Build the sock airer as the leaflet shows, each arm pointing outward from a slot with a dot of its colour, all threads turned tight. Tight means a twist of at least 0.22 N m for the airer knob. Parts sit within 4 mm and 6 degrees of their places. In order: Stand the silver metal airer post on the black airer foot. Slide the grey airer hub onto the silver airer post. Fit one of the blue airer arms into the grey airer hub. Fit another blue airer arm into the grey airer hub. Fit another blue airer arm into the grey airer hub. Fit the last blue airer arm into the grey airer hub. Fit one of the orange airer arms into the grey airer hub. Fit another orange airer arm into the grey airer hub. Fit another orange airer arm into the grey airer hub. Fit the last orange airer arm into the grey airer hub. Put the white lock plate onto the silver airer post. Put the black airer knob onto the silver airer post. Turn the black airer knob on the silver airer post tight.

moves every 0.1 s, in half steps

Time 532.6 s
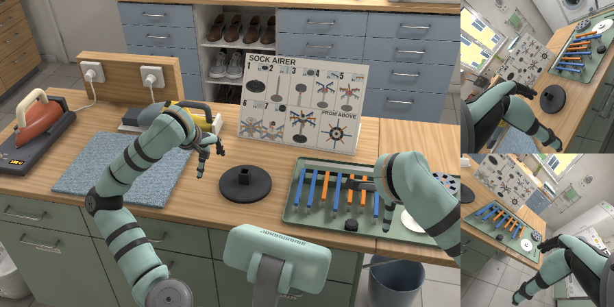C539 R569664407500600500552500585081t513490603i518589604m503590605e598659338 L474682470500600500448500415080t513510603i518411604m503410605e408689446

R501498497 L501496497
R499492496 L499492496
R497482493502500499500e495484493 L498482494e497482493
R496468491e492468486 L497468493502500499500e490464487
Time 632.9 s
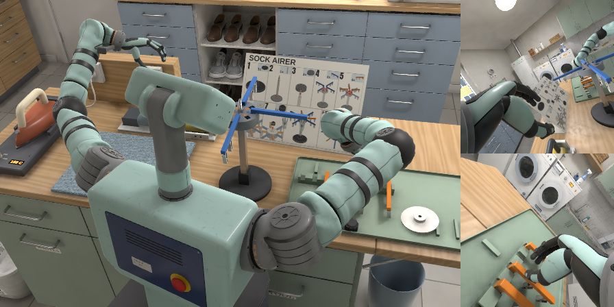C539 R584724501501600501597499474020t512524604i520555605m506556605e574652438 L428662570549584477414544475047t513491604i518430605m503430605e375665511

hold
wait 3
R499508496
R499518496498500501500
R499524496
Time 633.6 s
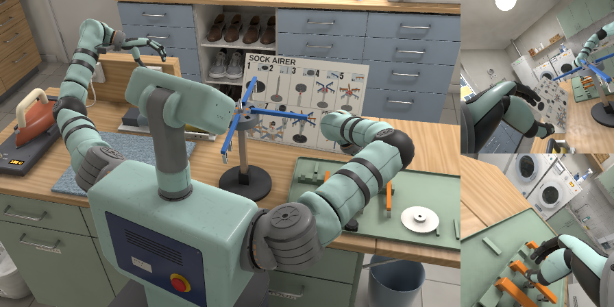C539 R584726500500600500597500474020t512524604i520555605m506556605e574653439 L428662570549584477414544475047t513491604i518430605m503430605e375665511

R501528497
R501526497
R499518496
R499508496
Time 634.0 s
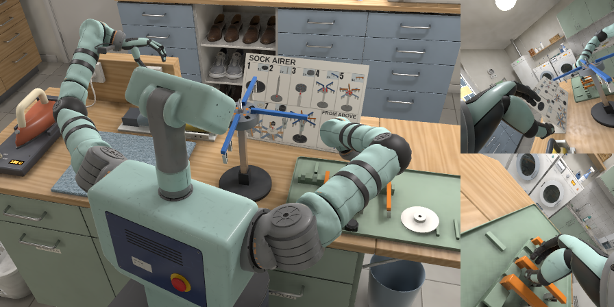C539 R584732500500600500597500474020t512524604i520555605m506556605e574656440 L428662570549584477414544475047t513491604i518430605m503430605e375665511

hold
R501498497
hold
Rt500503500i500498500m500498500
Rt500505500i500496500m500496500
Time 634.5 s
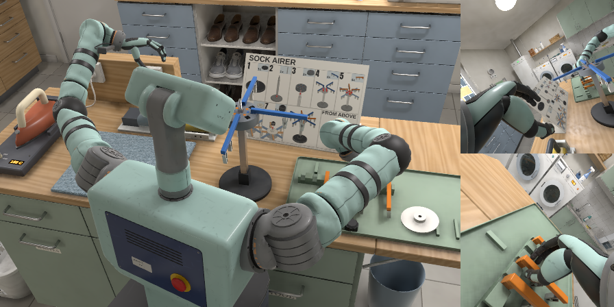C539 R584733500500600500597500474017t512525604i520554605m506555605e574657440 L428662570549584477414544475047t513491604i518430605m503430605e375665511

Ri500496500m500496500
Rt500504500i500495500m500495500
Ri500499500m500499500
Rt501513496i499494498m499495498
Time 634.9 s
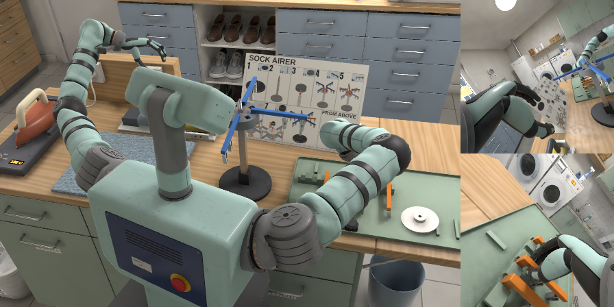C539 R584733500500600500597500474010t513528605i520551605m505551605e574657440 L428662570549584477414544475047t513491604i518430605m503430605e375665511

Rt503524490i498489496m499490495
Rt503526488i498487495m499488494
R501494497t503524489m500488494
R501478497t503522490m500488495
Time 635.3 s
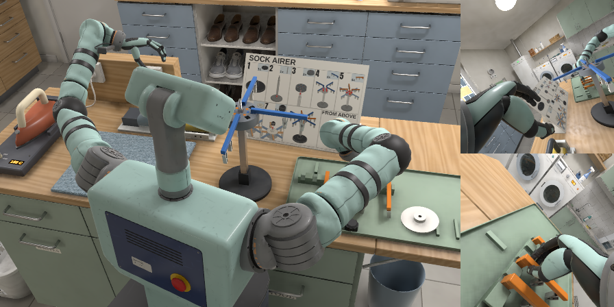C539 R584732500500600500597500474007t512531604i520550605m506550605e574657440 L428662570549584477414544475047t513491604i518430605m503430605e375665511

R501460497t503520491i498488496m499489495
R501436497t503519492i498490496m498490496
R501414497t502517493i499491497m499491496
R493394497500496500500t502515494i499491497m500492496
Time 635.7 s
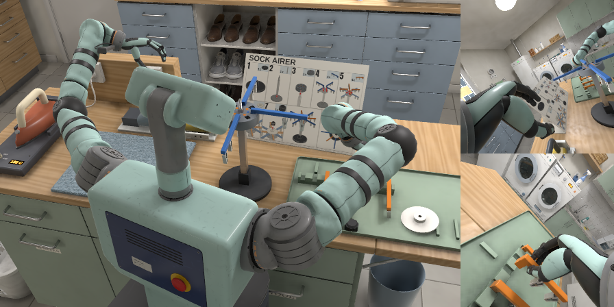C539 R584717500500600500597500474007t513531604i520550605m505550605e575649437 L428662570549584477414544475047t513491604i518430605m503430605e375665511

R480380499498492501500t502514495i499492497m500493497
R461380499498486501500t501513495i499493497
R445384501498480501500t501512495m500494497
R436386502497476499500t501512496i499494498e477442494
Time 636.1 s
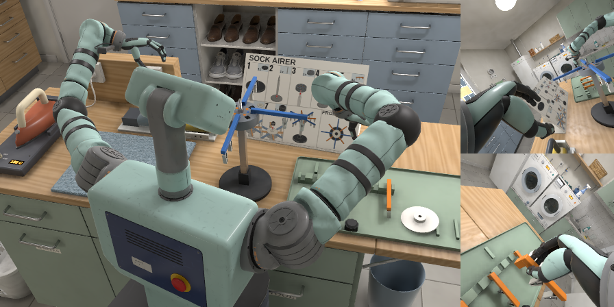C539 R574691501500600500599500487007t512530604i520550605m505550605e572633434 L428662570549584477414544475047t513491604i518430605m503430605e375665511

R433386504497474499500t502514495i499493498m500493497e473448499
R430388503497474499500t502518493i498492497m499492496
R425392502497474499500i498491497
R416402503497474499500
